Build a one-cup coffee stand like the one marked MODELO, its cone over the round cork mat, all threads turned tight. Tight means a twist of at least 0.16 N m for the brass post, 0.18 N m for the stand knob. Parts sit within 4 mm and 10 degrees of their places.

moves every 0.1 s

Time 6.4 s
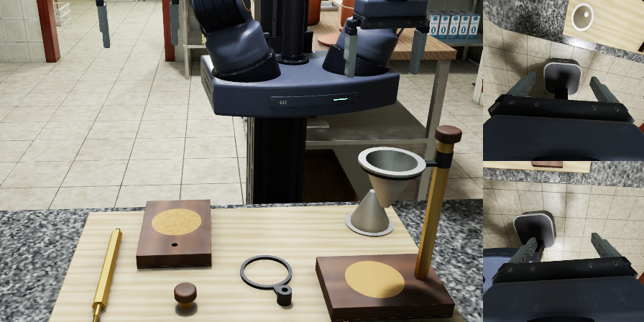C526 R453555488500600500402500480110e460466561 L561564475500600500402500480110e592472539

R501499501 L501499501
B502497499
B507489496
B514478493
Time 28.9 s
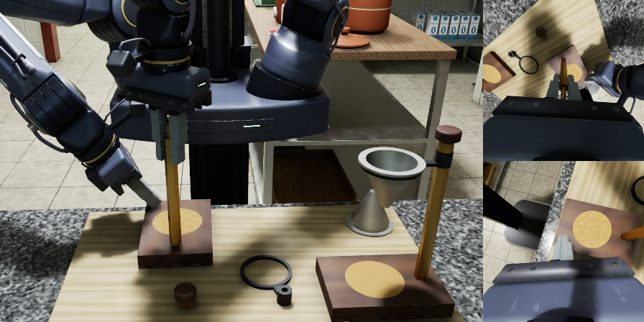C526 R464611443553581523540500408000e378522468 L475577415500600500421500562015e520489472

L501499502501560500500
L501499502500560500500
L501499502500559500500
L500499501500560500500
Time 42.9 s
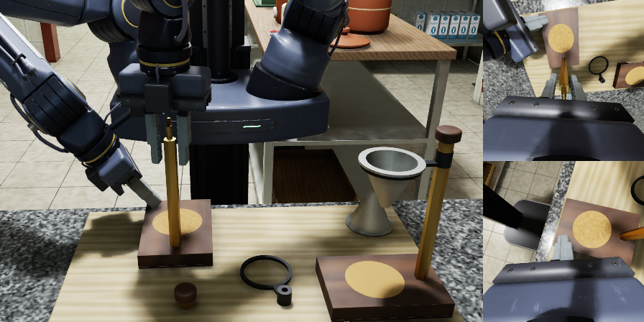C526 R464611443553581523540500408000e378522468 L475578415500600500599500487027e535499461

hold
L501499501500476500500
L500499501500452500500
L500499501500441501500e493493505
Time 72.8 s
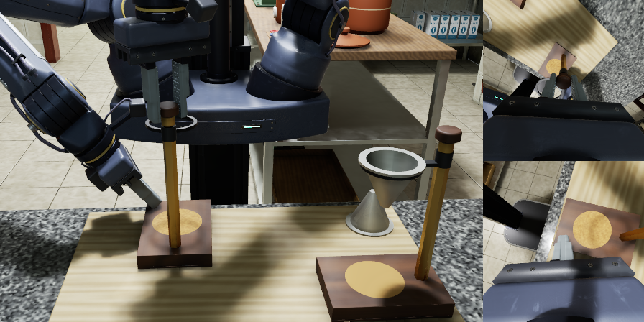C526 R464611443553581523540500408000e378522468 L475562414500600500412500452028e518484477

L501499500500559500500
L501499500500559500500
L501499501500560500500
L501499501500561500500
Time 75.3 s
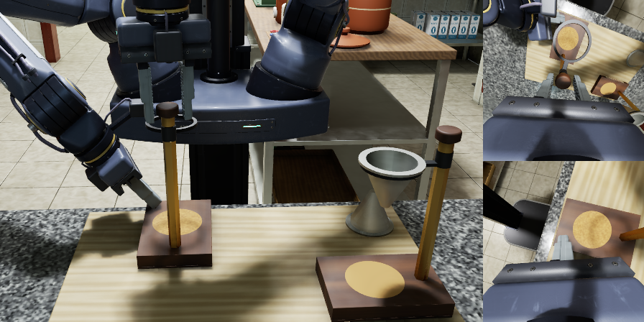C526 R464611443553581523540500408000e378522468 L475562414500600500593500537039e534494465

L501499501500439500500
L501499501500441500500
L501499500500441500500
L500499501500441500500
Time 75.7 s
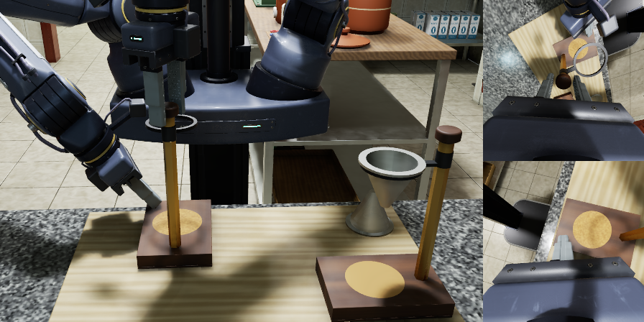C526 R464611443553581523540500408000e378522468 L475562414500600500530500595039e530490468

L501499501500441500500
L501499501500440500500
L501499501500441500500
L501499501500440500500
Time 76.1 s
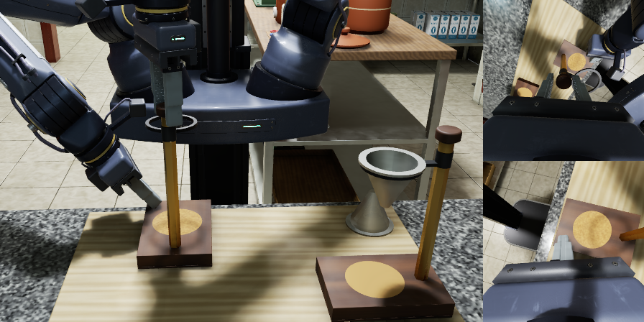C526 R464611443553581523540500408000e378522468 L475562414500600500446500584039e526487472

L501499501500441500500
L500500501500441500500
L500500501499441500500
L501500501500441500500
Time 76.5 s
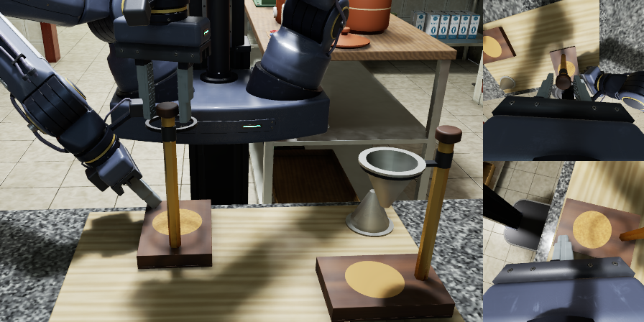C526 R464611443553581523540500408000e378522468 L475562414500600500401500513039e521485475

L501499501500441500500
L501499501500441500500
L501499501500441500500
L501500501500440500500e491499505
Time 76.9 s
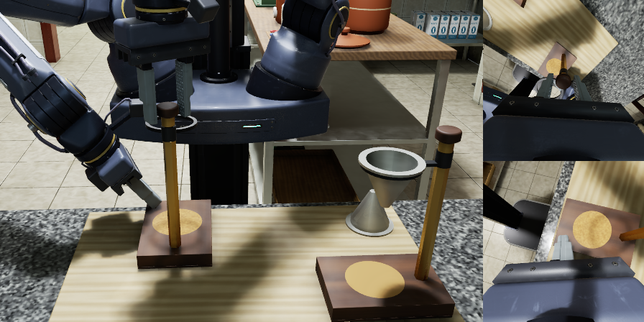C526 R464611443553581523540500408000e378522468 L475562414500600500419500441039e516484478

L501500501499440500500
L501499501499440500500
L501499501500440500500
L501499501500444500468
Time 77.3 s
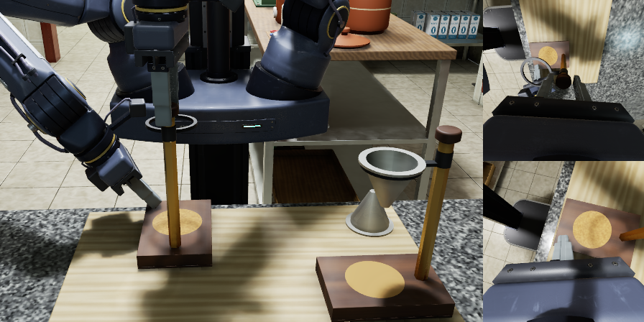C526 R464611443553581523540500408000e378522468 L475562414500600500504500400039e511484481

L501500501500465500500
hold
L501499500500498500500
hold
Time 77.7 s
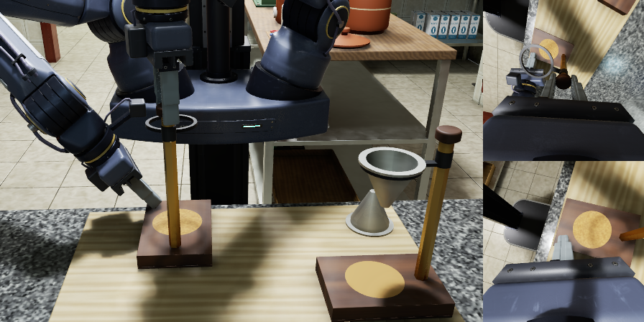C526 R464611443553581523540500408000e378522468 L475562414500600500535500406028e509484482

L501499501
L501499501499504500500
L501499501500525500500
L501499501500547500500
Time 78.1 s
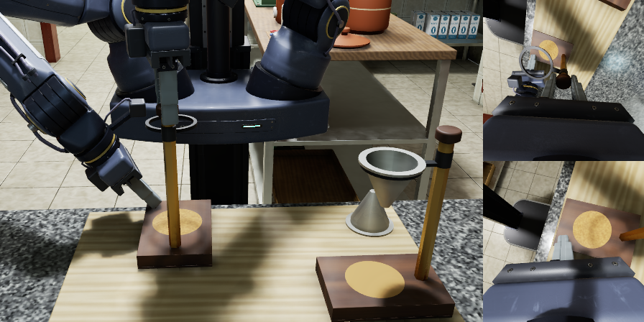C526 R464611443553581523540500408000e378522468 L475562414500600500521500402028e510484482

L501499501500557501500
L501499501500558501500
L501499501500559500500
L501499501500559500500
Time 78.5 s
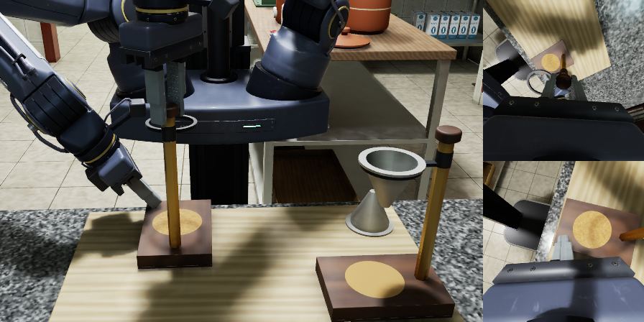C526 R464611443553581523540500408000e378522468 L475562414500600500441500419028e516484479

L501499501500560500500
L501499501500560500500
L501499501500559500500
L501499501500561500500
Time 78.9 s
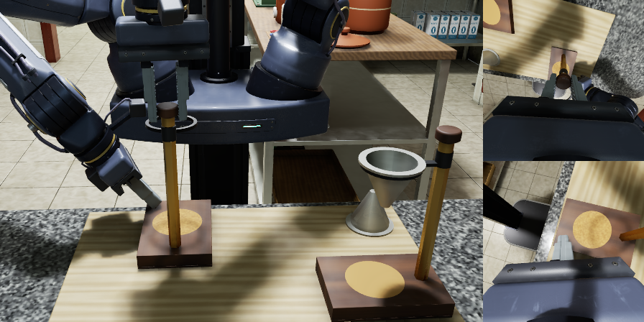C526 R464611443553581523540500408000e378522468 L475562414500600500402500482028e521485476

L501499501500561500500
L501499501500559500500
L501499501500560500500
L501499501500559500500
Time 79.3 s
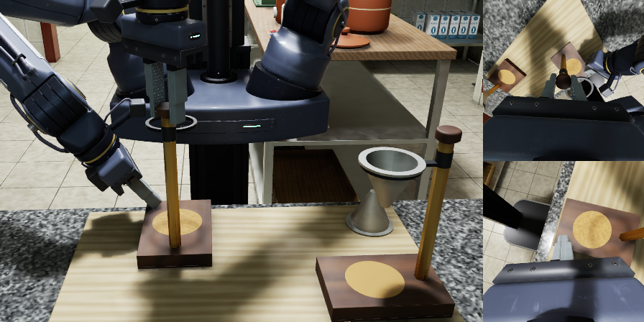C526 R464611443553581523540500408000e378522468 L475562414500600500424500565028e526487472

L501499501500559500500
L501499501500560500500
L501499501500559500500
L501499501500560500500
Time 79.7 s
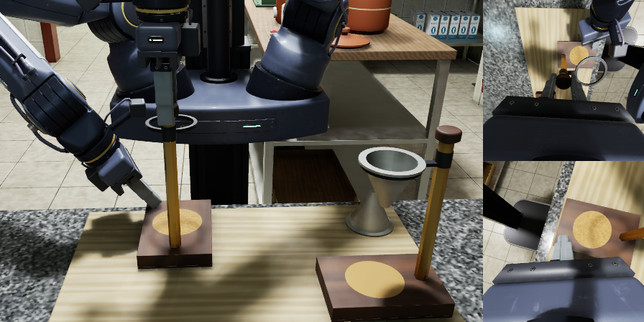C526 R464611443553581523540500408000e378522468 L475562414500600500511500599028e530489469

L501499501500560500500
L501499501500560500500
L501499501500560500500
L501499501500560500500
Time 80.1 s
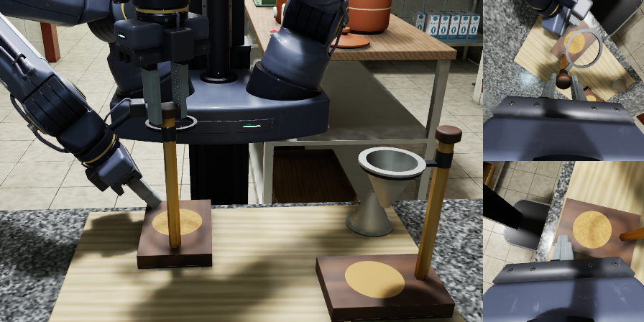C526 R464611443553581523540500408000e378522468 L475562414500600500577500564028e533492466

L501499501500560500500
L501499501500556500512e507511491
L501499501500536500500
hold
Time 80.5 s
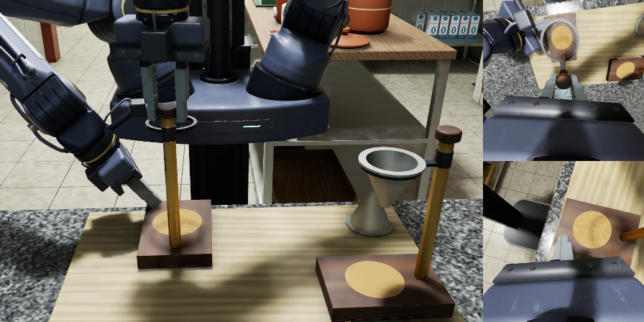C526 R464611443553581523540500408000e378522468 L475562414500600500599500485028e536496463

hold
L501500501500500500500
hold
hold
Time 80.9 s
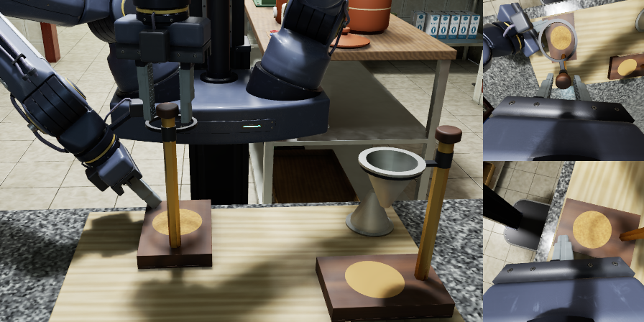C526 R464611443553581523540500408000e378522468 L475562414500600500599500483040e536496463

hold
L501499501500476500500
L501499501500451500500
L500498501500442500500
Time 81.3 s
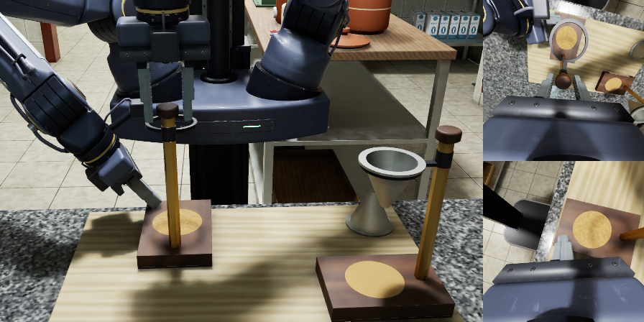C526 R464611443553581523540500408000e378522468 L475562414500600500599500517040e535494465

L500499501500440500500
L501499501500441500500
L501499501500439500500
L501499501500441500500
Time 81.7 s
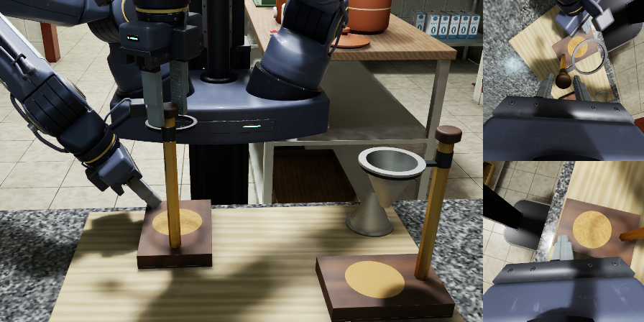C526 R464611443553581523540500408000e378522468 L475562414500600500541500591040e531491468

L500500501500441500500
L501500501500440500500
L501499501500440500500
L501499501500440500500
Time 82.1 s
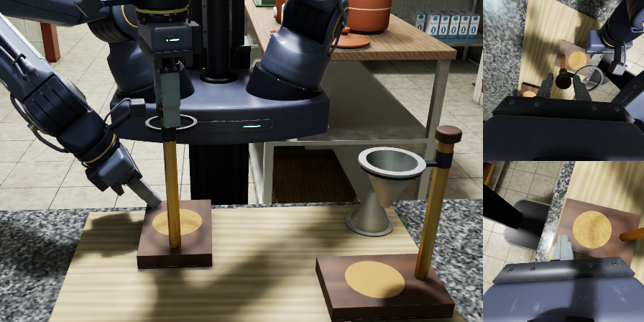C526 R464611443553581523540500408000e378522468 L475562414500600500456500590040e527488471

L501499501500440500500e492496505
L501499501500440500500
L500499501500441500500
L500500501500440500500
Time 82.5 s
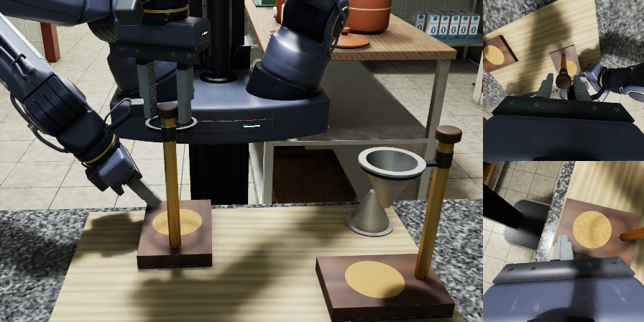C526 R464611443553581523540500408000e378522468 L475562414500600500403500524040e523486474

L501500501500441500500
L501500501500441500500
L501499501499440500500
L501499501499441500500
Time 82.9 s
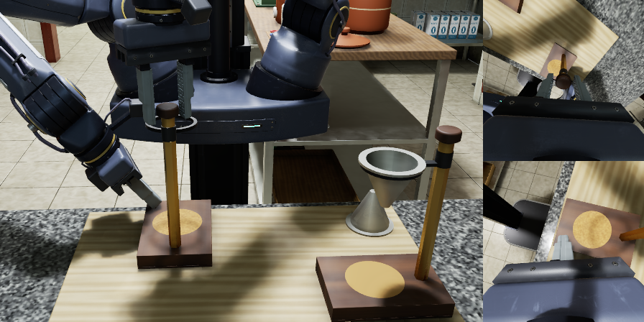C526 R464611443553581523540500408000e378522468 L475562414500600500420500441040e518484477

L501499501500441500500
L501500501500441500500
L501499500500441500500
L501499501500441500500
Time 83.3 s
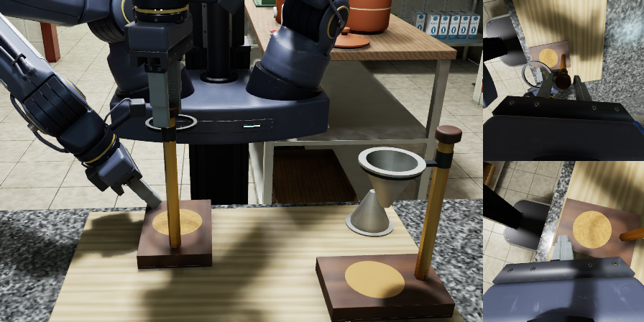C526 R464611443553581523540500408000e378522468 L475562414500600500494500400040e512484480

L501499501500444500467
L501500501499465500500
hold
hold
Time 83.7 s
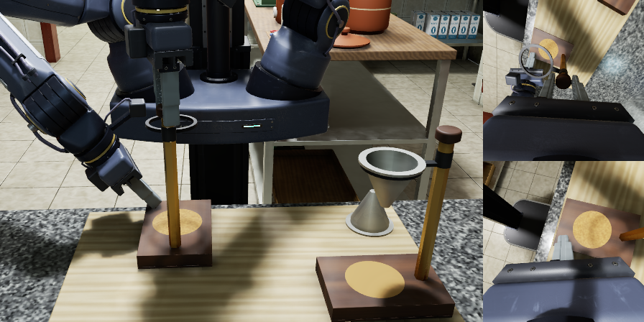C526 R464611443553581523540500408000e378522468 L475562414500600500535500406029e509484483

hold
hold
L501499501500504500500
L501499501500524500500
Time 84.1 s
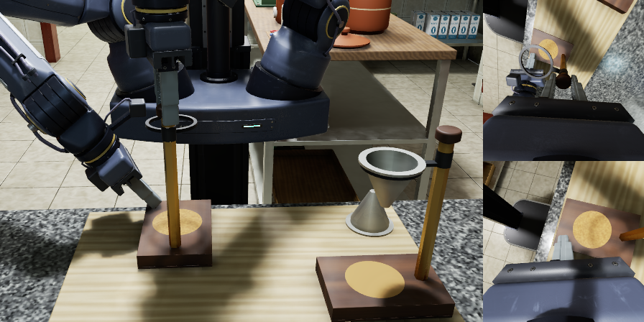C526 R464611443553581523540500408000e378522468 L475562414500600500529500404028e509484483

L501499501500546500500
L501499501500557500500
L501499501501560500500
L501499501501561500500
